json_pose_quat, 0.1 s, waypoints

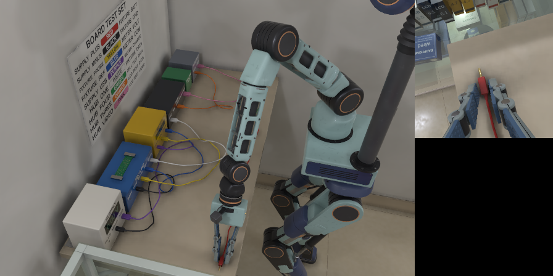R 286 467 24, 0 41 -91, 100 0 0, 19. Base. Camera 165 1074 1074, 19 -70 -68, -96 -27 0
{"arm": {"position": [0.286, 0.467, 0.024], "rotation": [0.149, -0.692, -0.691, -0.147], "gripper": 0.019}, "base": [0.000, 0.000, 0.000]}

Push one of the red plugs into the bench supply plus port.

{"arm": {"rotation": [0.147, -0.692, -0.691, -0.148], "gripper": 0.000}}
